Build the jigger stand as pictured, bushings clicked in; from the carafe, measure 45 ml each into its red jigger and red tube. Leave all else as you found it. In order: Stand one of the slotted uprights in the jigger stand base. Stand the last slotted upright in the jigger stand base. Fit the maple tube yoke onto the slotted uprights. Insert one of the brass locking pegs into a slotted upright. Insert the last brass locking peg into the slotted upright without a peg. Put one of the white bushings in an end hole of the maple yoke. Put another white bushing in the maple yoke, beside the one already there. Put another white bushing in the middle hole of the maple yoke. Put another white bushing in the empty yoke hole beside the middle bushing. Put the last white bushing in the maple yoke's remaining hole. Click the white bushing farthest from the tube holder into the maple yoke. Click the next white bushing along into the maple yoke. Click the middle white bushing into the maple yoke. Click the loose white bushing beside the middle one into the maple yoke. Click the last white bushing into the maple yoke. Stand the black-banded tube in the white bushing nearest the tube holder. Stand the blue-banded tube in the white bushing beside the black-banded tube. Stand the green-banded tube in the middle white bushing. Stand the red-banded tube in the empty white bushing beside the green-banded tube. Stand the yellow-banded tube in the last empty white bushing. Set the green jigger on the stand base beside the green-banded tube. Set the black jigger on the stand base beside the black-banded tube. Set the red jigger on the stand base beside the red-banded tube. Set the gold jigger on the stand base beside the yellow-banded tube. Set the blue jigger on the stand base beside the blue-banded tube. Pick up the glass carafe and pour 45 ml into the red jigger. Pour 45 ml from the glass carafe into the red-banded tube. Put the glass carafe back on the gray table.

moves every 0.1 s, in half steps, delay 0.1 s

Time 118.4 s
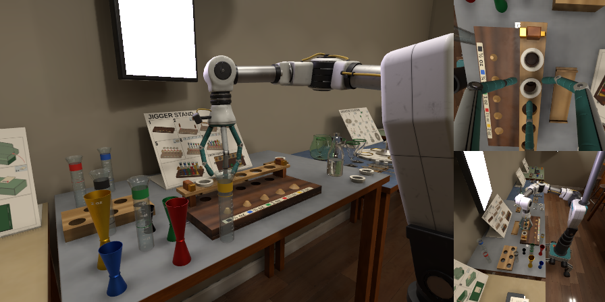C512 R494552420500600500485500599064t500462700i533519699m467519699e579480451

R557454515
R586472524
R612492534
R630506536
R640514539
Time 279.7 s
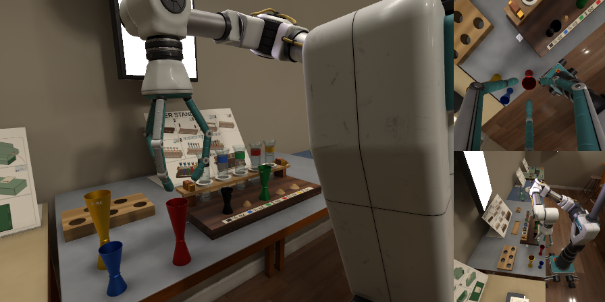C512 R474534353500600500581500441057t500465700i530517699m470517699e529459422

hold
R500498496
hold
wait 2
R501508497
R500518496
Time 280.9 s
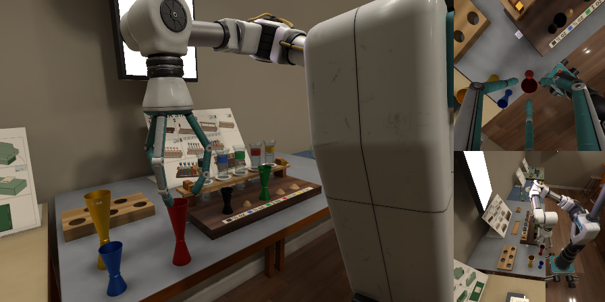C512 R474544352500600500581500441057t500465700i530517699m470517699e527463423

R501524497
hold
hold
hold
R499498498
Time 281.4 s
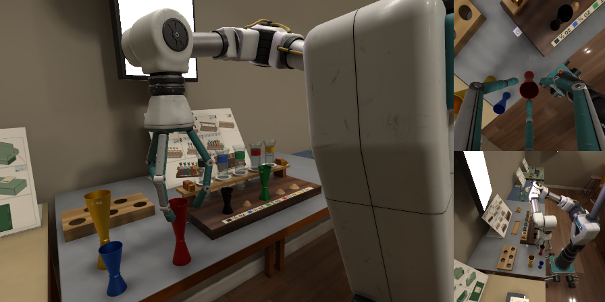C512 R474548352500600500581500441057t500465700i530517699m470517699e526464423

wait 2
Rt500506499i496497500m504498500
Rt500512499i491495500m509495500
Rt500512500i490494500m510494500
Rt500509500i491495500m509495500
Rt500503499i495497499m505497499
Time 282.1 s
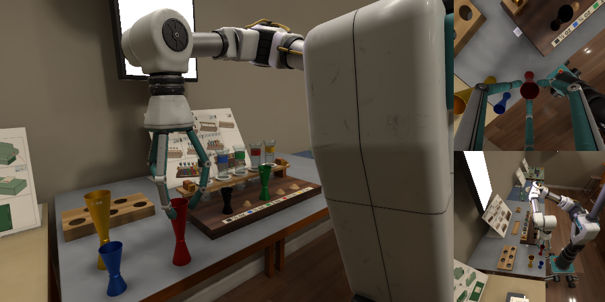C512 R474548352500600500581500441035t500477700i521512700m479512699e526464423

Rt500507498i490494497m510495497
Rt500511496i484491494m515492494
Rm514492495
R501494497
R504484500i486491495
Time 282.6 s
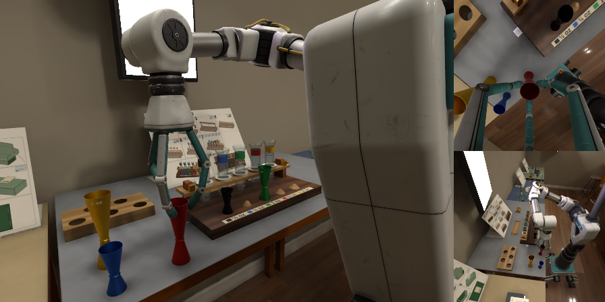C512 R474548352500600500581500441032t500478698i520512699m480511699e526464423

R516468506
R534452515
R555434527
R579422540
R596416550
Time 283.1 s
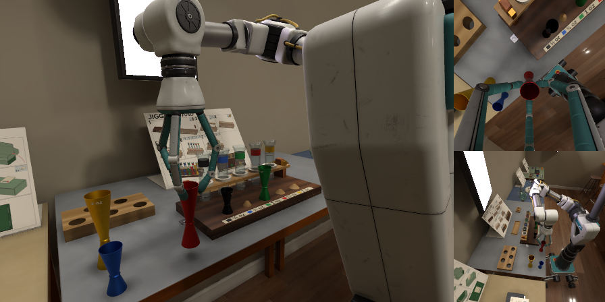C512 R482537357500600500581500441032t500478698i520511699m480511699e537460427

R609416557
R612416560
R612418560e643492532
R609424566e648502527
R604434575
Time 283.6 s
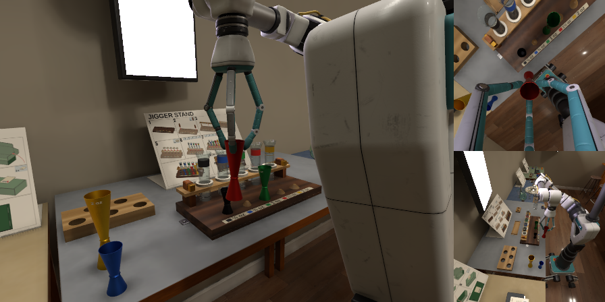C512 R506520371499600500581501441032t500478698i520511699m480511699e567457435

R594448591
R584466607
R574480620
R568492629e631566500
R563500629e622562491
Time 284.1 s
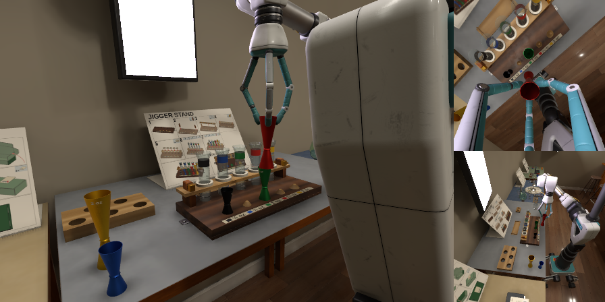C512 R525512395499600499581500441032t500478698i520511699m480511699e597468438

R559508625
R550528607
R539554583
R526578554
R514592529
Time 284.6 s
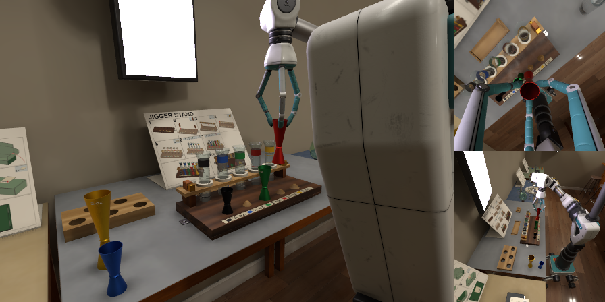C512 R535521418500600499581500441032t500478698i520511699m480511699e616480435

R505588511
R500570500
R498546496
R498524496
hold
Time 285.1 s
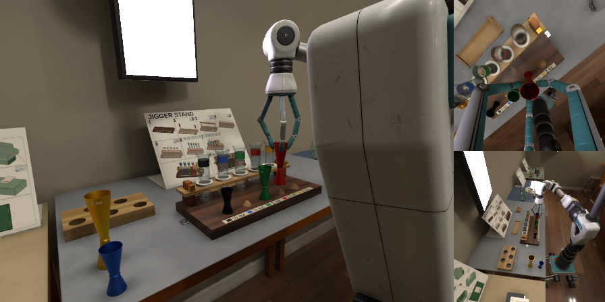C512 R536536419500600500581500441032t500478698i520511699m480511699e620486435

hold
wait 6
R501502497497500499500
R499508498
R499516498496500497500
R499520498496500497500
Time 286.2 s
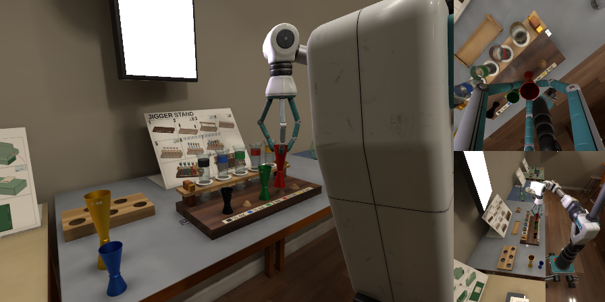C512 R536537420501600499581499441032t500478698i520511699m480511699e620487435

R498522496
R498520496499500498500e510502498
R498514496
R498506496
R501502497t500509498i486490495
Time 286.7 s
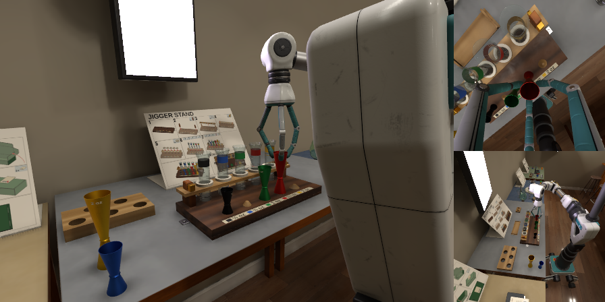C512 R536542419502600498581497441032t500478698i520511699m480511699e620487435

hold
hold
hold
Rt500507499i489493497m510494497
Rt500502499i496498499m503498499
Rt500499500i501500500m500501500
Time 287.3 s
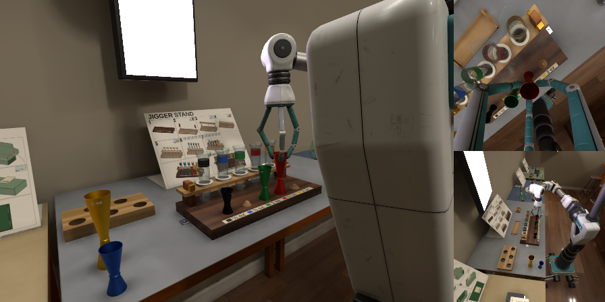C512 R536542420502600498581497441033t500477699i520511699m480511699e620487435

Rt500499500i501501500m499501500
Rt500498500i502501500m499501500
Rt500498500i502501500m498501500
Rt500494500i505503500m495503500
Rt500489500i509506500m491505500
Rm492505500
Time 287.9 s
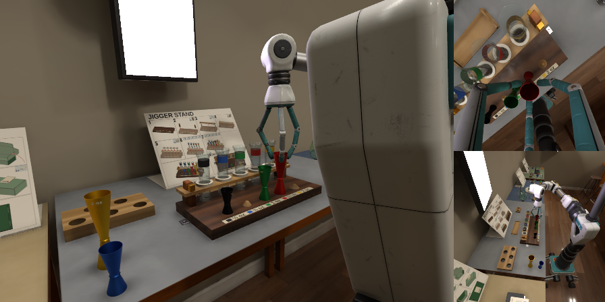C512 R536542420502600498581497441044t500471699i525514699m475514699e620487435

hold
Rt500498500i502501500
Rt500499501
R498496496
R498488496
R498476496
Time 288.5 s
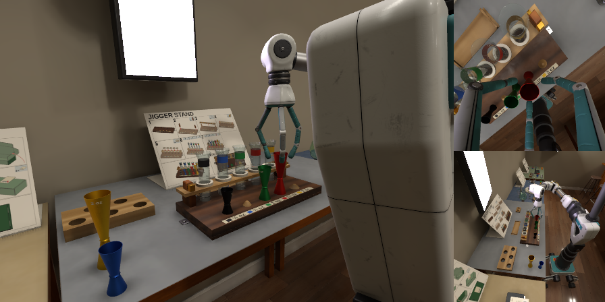C512 R536542419502600498581497441060t500463700i532518699m469518699e620487435

R498456496
R497438495
R485428487
R469430477
R442448457
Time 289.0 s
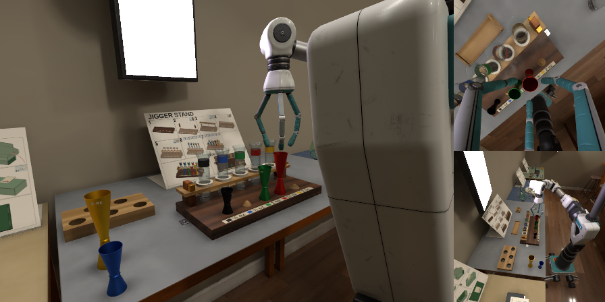C512 R534530418502600498581497441060t500463700i532518699m469518699e615483436

R419466441e410460525
R399484426501500502500e389456522
R386494419e376458519
R380502415501500502500e366460512
R378504414
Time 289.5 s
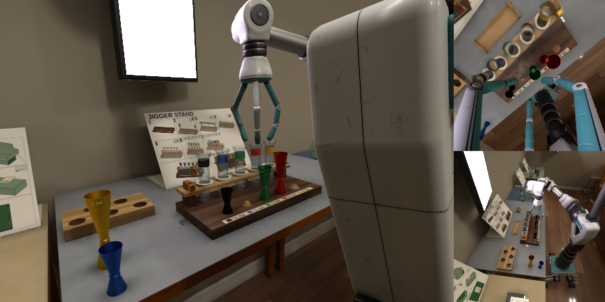C512 R512526403502600498581497441060t500463700i532518699m469518699e589472441

R379504413
R381504412501500502500
R379504413
R379502413502500504500e367476466
R379502413e371478457
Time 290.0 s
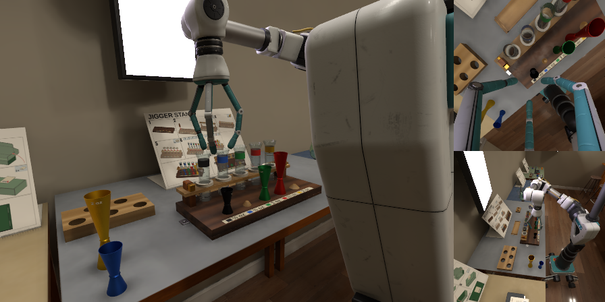C512 R486527385502600499581498441060t500463700i532518699m469518699e555466437

R381502412
R381504412
R379504413
R379502413
R382502414502500504500
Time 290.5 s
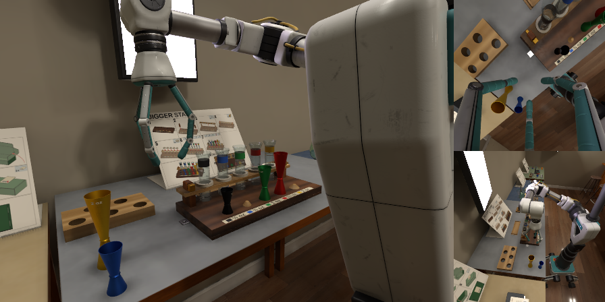C512 R459528366502600499581498441060t500463700i532518699m469518699e526463422

R392502421
R405502430
R431502447
R452500465
R475498481
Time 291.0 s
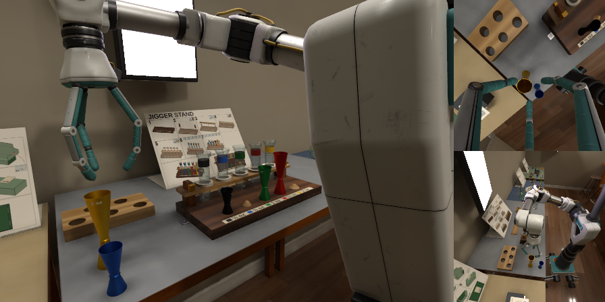C512 R440529353501600500581499441060t500463700i532518699m469518699e509463407

hold
hold
hold
hold
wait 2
R500508496
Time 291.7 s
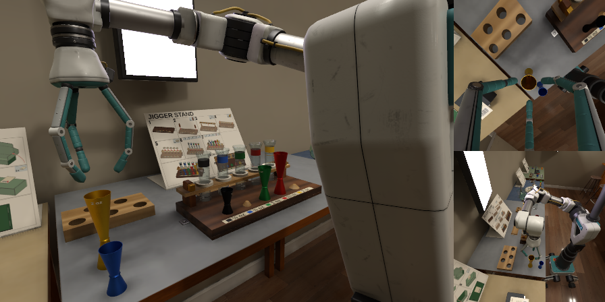C512 R438529352500600500581500441060t500463700i532518699m469518699e509463406

R498520496
R497538495
R497550495
R497556495
R497554495
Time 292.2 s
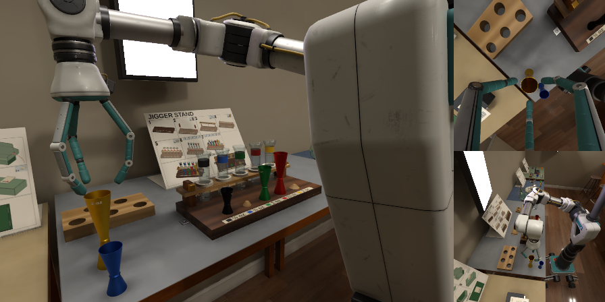C512 R438537352501600500581500441060t500463700i532518699m469518699e507467407

R498538496
R500524496
R501510497
hold
hold
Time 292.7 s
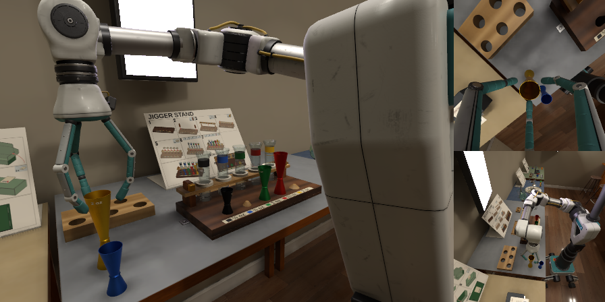C512 R438543352500600500581500441060t500463700i532518699m469518699e507470408

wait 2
Rt500506500i495498501m504498501
Rt500511500i491495501m509495501
Rt500512500i490494500m510494500
Rt500501499i498499499m501499499
Rt500506499i492495498m507496498
